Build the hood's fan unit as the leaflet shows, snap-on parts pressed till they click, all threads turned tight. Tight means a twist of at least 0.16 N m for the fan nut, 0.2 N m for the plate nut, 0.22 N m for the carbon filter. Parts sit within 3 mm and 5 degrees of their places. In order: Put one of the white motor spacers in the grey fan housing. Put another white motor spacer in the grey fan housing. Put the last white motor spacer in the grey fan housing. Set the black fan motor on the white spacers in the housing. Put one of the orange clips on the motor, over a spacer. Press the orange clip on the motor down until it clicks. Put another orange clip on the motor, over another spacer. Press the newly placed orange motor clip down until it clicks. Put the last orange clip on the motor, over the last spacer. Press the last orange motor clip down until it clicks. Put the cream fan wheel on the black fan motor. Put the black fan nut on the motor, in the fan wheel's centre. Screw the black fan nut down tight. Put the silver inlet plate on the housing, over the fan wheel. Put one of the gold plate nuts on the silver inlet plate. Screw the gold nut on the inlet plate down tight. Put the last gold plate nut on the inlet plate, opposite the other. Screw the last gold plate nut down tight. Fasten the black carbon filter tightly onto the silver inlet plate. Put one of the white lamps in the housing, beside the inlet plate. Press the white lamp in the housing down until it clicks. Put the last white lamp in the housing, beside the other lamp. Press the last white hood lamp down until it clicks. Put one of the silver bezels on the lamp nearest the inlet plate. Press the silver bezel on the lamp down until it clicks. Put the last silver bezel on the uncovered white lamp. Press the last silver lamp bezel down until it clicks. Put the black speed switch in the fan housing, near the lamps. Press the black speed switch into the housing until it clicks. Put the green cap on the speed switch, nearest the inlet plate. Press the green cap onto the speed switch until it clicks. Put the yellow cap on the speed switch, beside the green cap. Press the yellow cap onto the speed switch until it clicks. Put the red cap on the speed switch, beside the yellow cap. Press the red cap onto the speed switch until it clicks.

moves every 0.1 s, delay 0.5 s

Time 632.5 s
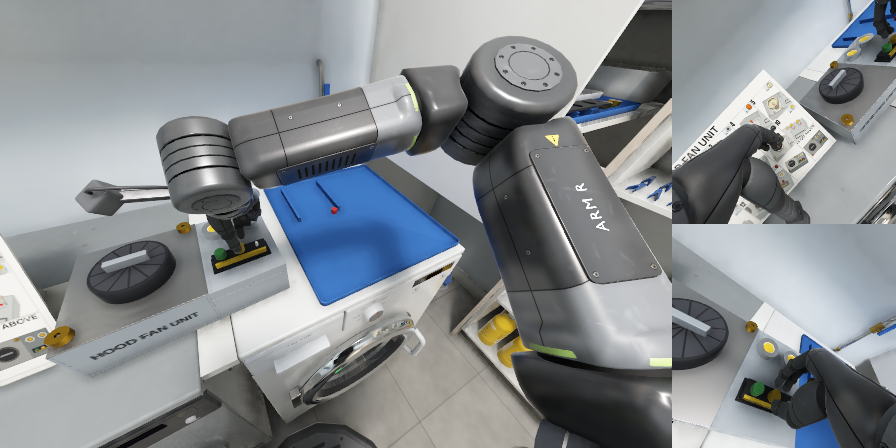C542 R458580321500600500465500594020t515529625i524564625m507564625r490541564l478540558e544519315 L378564256500600500525500403096t515512623i521394624m504394625r487393622l472396602e375562170 E480535

R501509500
hold
R501502500
hold
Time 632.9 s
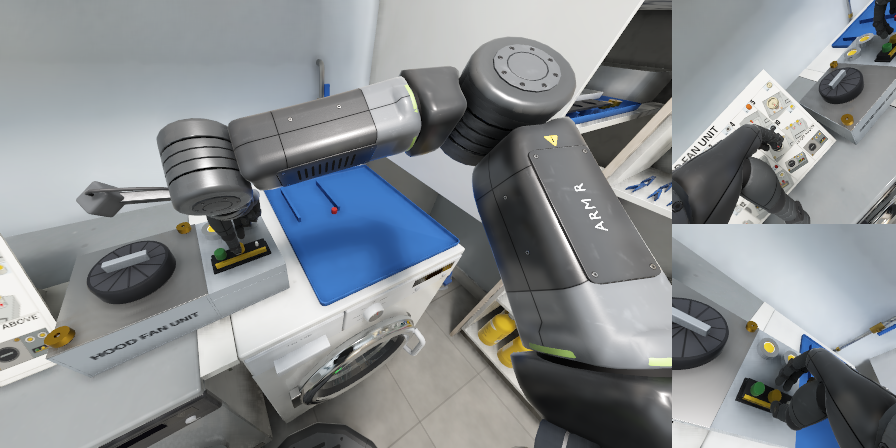C542 R458582321500600500465500594021t516529625i524565626m507564626r490541565l479540559e544520316 L378564256500600500525500403096t515512623i521394624m504394625r487393622l472396602e375562170 E480535

Rt499506500i500494500m500494500
hold
Rt500506500i500493500m500494500
Rt500501499i499493499m500499499
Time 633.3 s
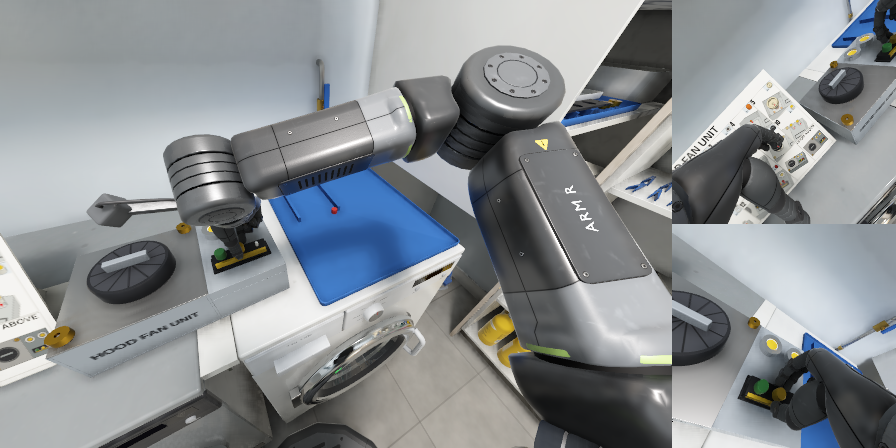C542 R458584321500600500465500594021t515529625i524564626m507564626r490540566l479539560e543521316 L378564256500600500525500403096t515512623i521394624m504394625r487393622l472396602e375562170 E480535

Rt501507498i499496499m500497498
Rt501515495i498494497m499493497r500500498l500500498
Rt501517495m499493497r500500497
Ri499494497r500500497l501500497
Ri499493498r500500497
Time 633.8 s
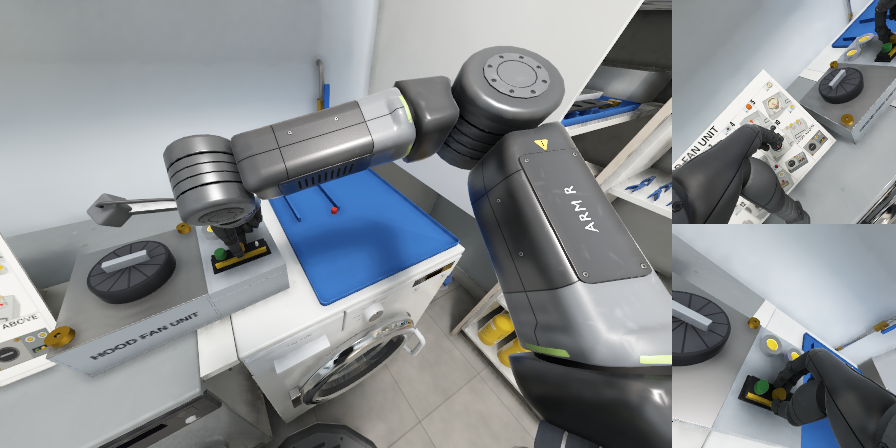C542 R458584321500600500465500594013t515531625i524558626m507560625r490540566l479539560e544521316 L378564256500600500525500403096t515512623i521394624m504394625r487393622l472396602e375562170 E480535

R501497500r500500497l501501497
R501496500r500500497
hold
Rt501517495i498492497m500493497r500501497l500500498
Rt501518494i498491497m500492497l500500498
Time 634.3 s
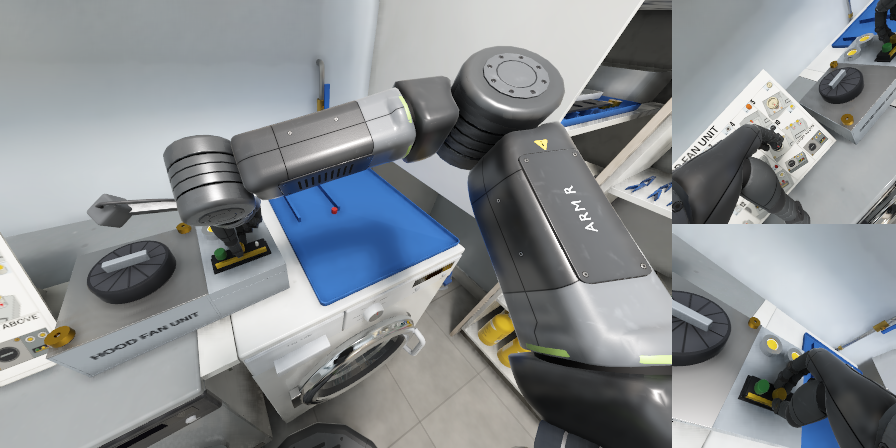C542 R458584321500600500465500594011t515533625i524559625m506559625r490540563l479539556e543521316 L378564256500600500525500403096t515512623i521394624m504394625r487393622l472396602e375562170 E480535

Rt502520493i498490496m500491496r500501497l500500498
Rt501515495i498493497m500493497r500500499
Rt500505499i499498499m500498499r500500501l500500501
R501498500t500499500i500501500m500501500
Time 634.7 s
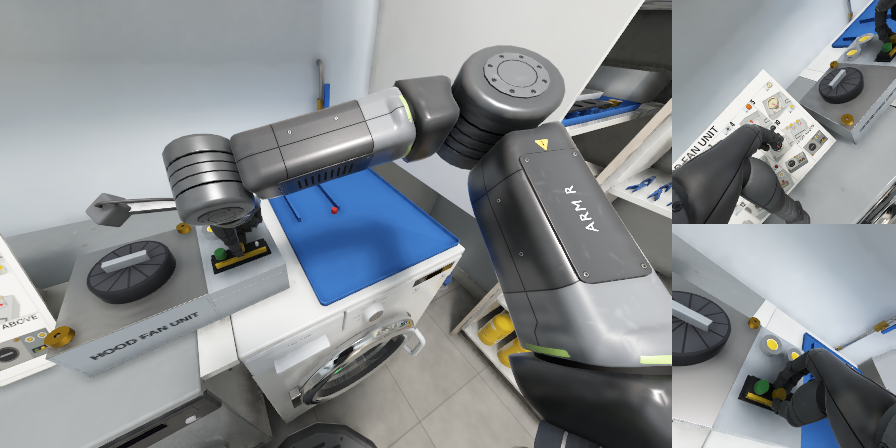C542 R458584321500600500465500594011t515533625i524558626m506559625r490540560l479540554e544521316 L378564256500600500525500403096t515512623i521394624m504394625r487393622l472396602e375562170 E480535

Rt500499500i500501500m500501500r500500501
Rt500499500i500502500m500502500
Rt500499500i500503500m500503500
Rt500496500i500506500m500505500r500500501l500500501
Rt500497499r500500503l500499503
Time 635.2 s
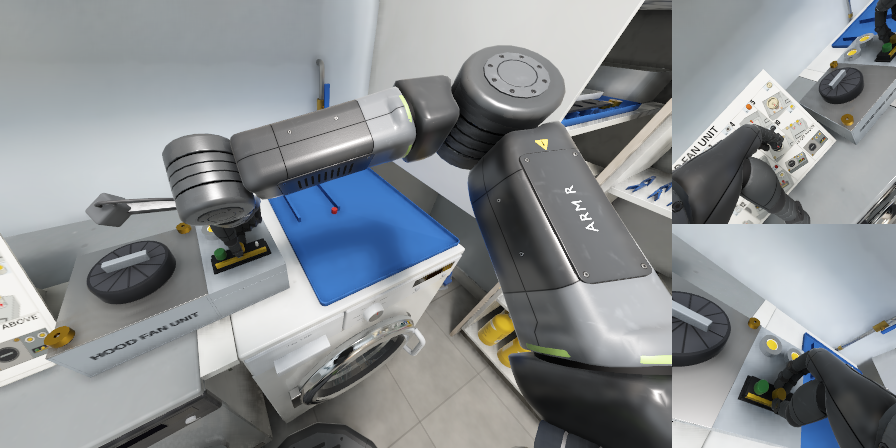C542 R458584321500600500465500594014t515531625i524559626m506560626r490541558l479540553e543521316 L378564256500600500525500403096t515512623i521394624m504394625r487393622l472396602e375562170 E480535

Ri500503500r500500504l500499504
Rt500500499r500500504l500499504
R502495500t500501500r499501503l500500503
R502488500r500500502
R502481501r500500502
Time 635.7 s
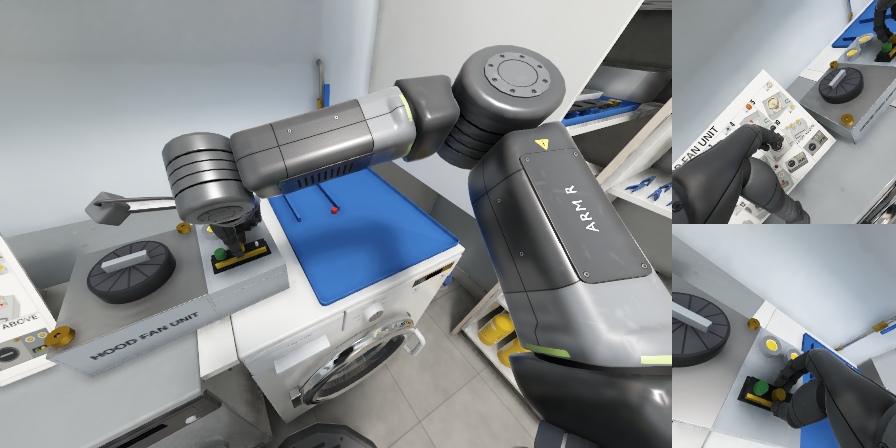C542 R458584321500600500465500594022t515528625i524564626m507565626r491540559l478540554e543521316 L378564256500600500525500403096t515512623i521394624m504394625r487393622l472396602e375562170 E480535

R504480504i500499500l501500501
R508485510500499500500
R513494517500498500500
R520504526500497500500e524506505
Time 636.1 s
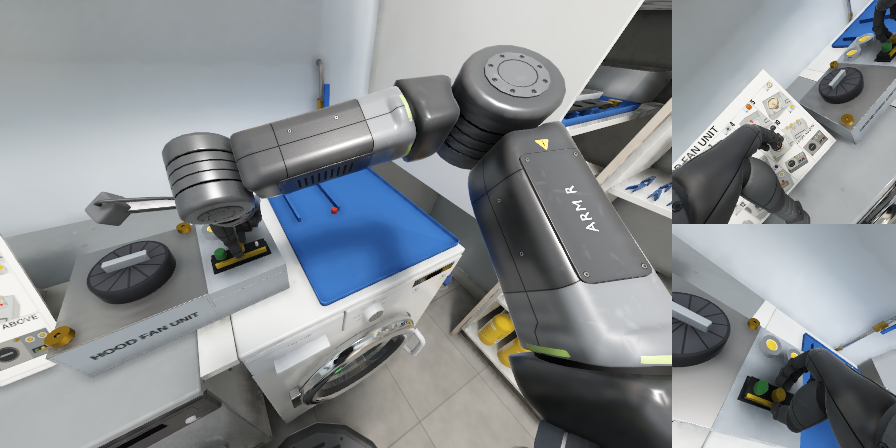C542 R458583321500600500465500594023t515528624i524566626m507566626r490541564l478539559e544520316 L378565256500600500525500403096t515512623i521394624m504394625r487393622l472396602e375562170 E480535

R526511535500496500500
R531515541500495500500
R534517545500494500500
R535517547500494500500
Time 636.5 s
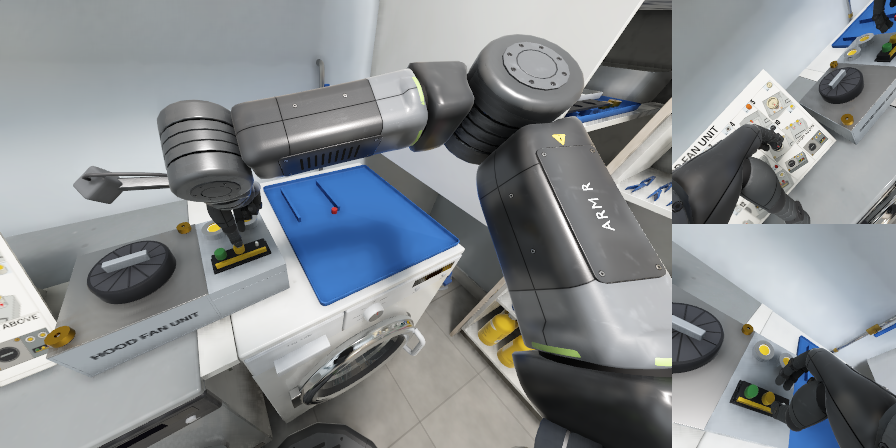C542 R460577324500600500464500593023t515528624i524565626m507566626r490541566l479539560e548519316 L378565256500600500525500403096t515512623i521394624m504394625r487393622l472396602e375562170 E480535

R535516547500495500500e536519502
R534516546500495500500e532517500
R534517546501495500500e528519500
R534517546501495501500e525520500
